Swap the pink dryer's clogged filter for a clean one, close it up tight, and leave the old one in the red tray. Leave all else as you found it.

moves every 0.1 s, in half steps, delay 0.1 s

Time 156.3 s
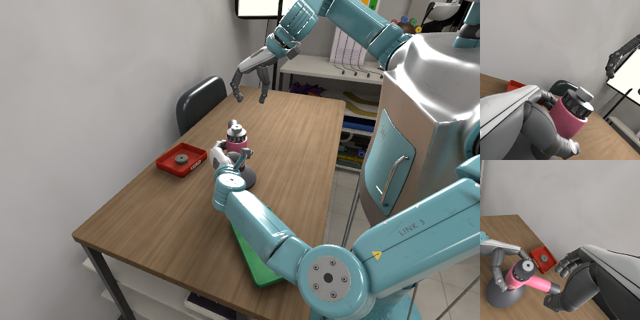C536 R510570425499600500402499521046t515516625i524577626m506577625e567514485 L499605410553522582584500446070t515496624i522411626m504412626e537590300

R542482556500480498500 L482494472t500504500i500499499
R536484548500482498500 L476490462
R524488534500486500500 L470486452
R516494520500492500500 L464480444e496482474
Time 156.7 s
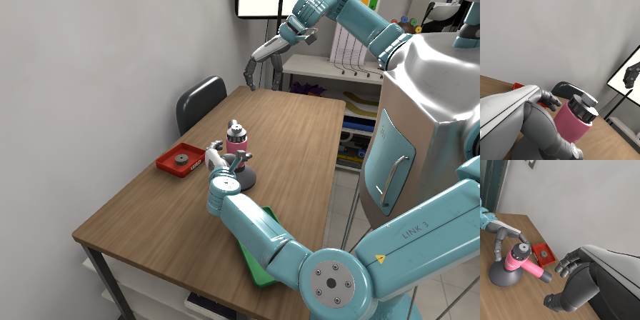C536 R519566437500600500400500506046t515516625i524577626m506577625e582520498 L496604405553522582584500446087t515504624i522402625m504403625e537589297

R506498510 L462474440e494476472
L462466440e494476474
R500500500 L464464444e494478476
L468466452e494478480
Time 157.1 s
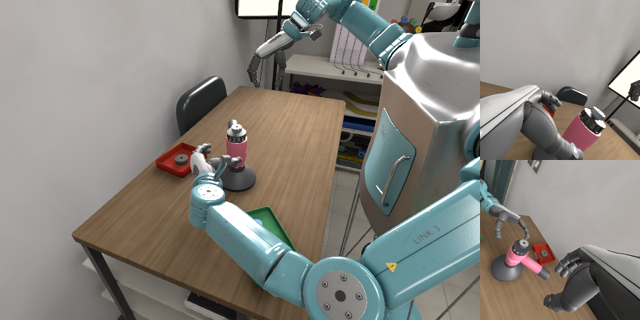C536 R521565439500600500400500502046t515516625i524577626m506577625e586522501 L488598393552522582584500446087t515504624i522403625m504403625e536585291

L478472466
L486482478
L494492490
hold
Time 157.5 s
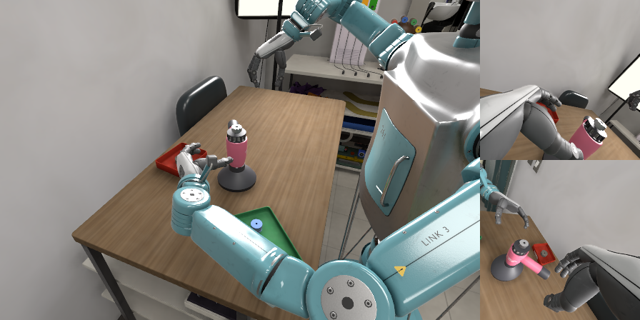C536 R521565439500600500400500502046t515516625i524577626m506577625e586522501 L483592385553522582584500446087t515504624i522403625m504403625e535581288

L500500500
hold
hold
hold
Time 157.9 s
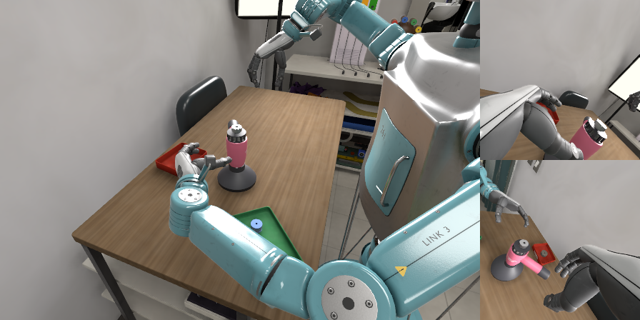C536 R521565439500600500400500502046t515516625i524577626m506577625e586522500 L482592384553522582584500446087t515504624i522403625m504403625e535581288

hold
hold
hold
hold
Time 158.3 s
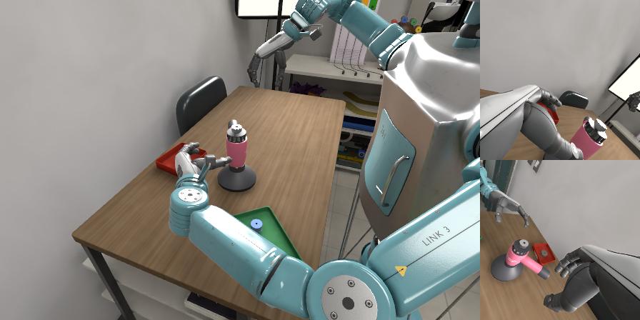C536 R521565439500600500400500502046t515516625i524577626m506577625e586522500 L482592384553522582584500446087t515504624i522403625m504403625e535581288

done
